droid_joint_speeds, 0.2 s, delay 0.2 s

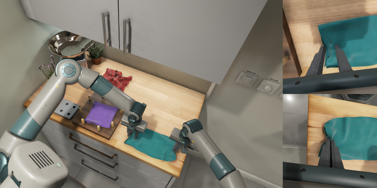R joints 108 63 -109 115 -80 80 -130, 530 -347 30, 1 11 -99, 1 99 11, 2. L joints 114 -2 -116 98 -67 64 91, 507 -104 14, 0 3 -100, 4 -100 -3, 30. Torso joints 652. Base. Camera 17 -306 1092, 57 20 -79, 41 -91 6

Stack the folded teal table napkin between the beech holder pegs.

[0.00, 0.00, 0.00, 0.00, 0.00, 0.00, 0.00, 0.97, -0.02, -0.05, 0.01, -0.09, 0.06, 0.08, -0.05, 0.80, 0.000, 0.000, 0.000, 0.00]
